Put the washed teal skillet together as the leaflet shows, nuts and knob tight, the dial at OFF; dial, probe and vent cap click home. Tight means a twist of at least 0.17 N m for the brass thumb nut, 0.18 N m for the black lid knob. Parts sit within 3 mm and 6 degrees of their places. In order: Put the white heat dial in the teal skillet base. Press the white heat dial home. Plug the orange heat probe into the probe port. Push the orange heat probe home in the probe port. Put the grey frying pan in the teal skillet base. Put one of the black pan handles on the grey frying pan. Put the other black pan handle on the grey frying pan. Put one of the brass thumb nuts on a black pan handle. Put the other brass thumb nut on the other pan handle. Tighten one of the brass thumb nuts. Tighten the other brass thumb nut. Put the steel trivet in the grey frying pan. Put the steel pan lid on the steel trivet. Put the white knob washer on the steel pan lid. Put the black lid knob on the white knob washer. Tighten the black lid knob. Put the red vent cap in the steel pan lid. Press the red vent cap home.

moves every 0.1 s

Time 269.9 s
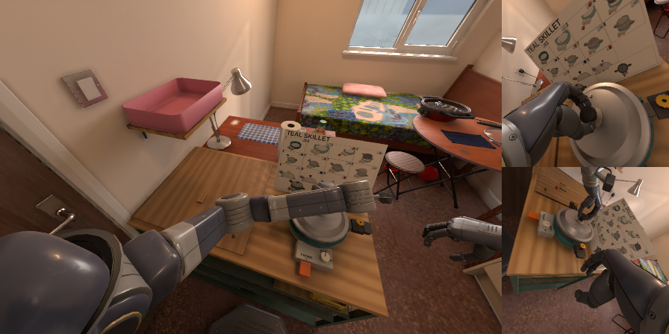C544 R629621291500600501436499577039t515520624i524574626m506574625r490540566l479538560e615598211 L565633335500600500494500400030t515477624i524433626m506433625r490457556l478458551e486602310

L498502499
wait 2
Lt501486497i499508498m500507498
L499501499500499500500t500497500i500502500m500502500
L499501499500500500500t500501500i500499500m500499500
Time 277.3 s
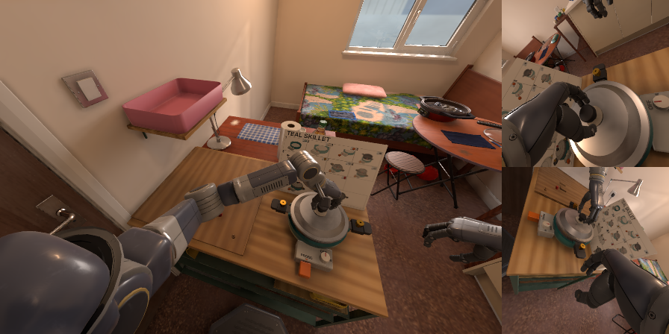C544 R629622291500600501436499577039t515520624i524574626m506574625r490540566l479538560e615598210 L564634334499600501401500487045t515483624i524423625m507423625r490459563l478460556e465602318

L499499499500451500500r500500502
L499500500500450500500r500500502
L499499500500449500500l501500501
L499499499500449501500r500501501
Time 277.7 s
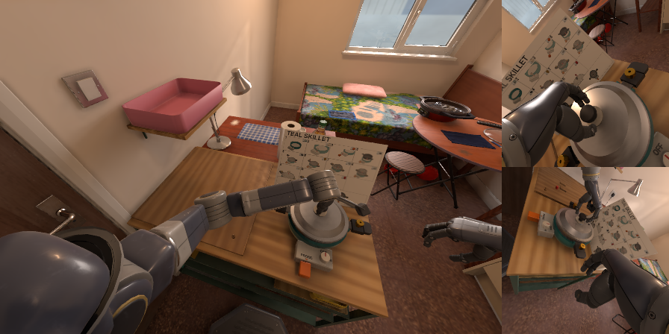C544 R629622291500600500436499577039t515520624i524574626m506574625r490540566l479538560e615598211 L564634334500600500443500418045t515483624i524423625m507423625r490459565l478460558e471605315

L499499499500449501500e542490489
L499500500500449501500l500501501e543483490
L499500500501456501500
L498499499501467501500
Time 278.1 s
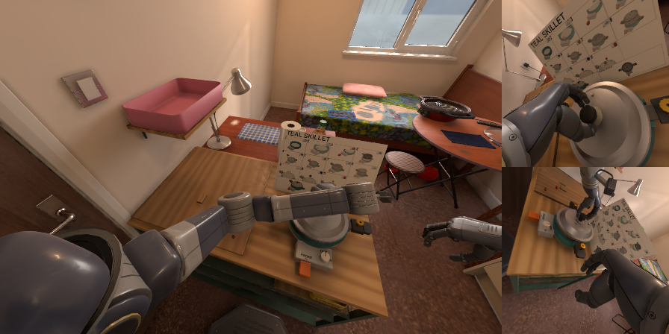C544 R629622291500600500436499577039t515520624i524574626m506574625r490540566l479538560e615598211 L564634335500600500508500400045t515483624i524423625m507423625r490460566l478461559e487600310

L498499498500481500500
L498499499500492500500
hold
hold
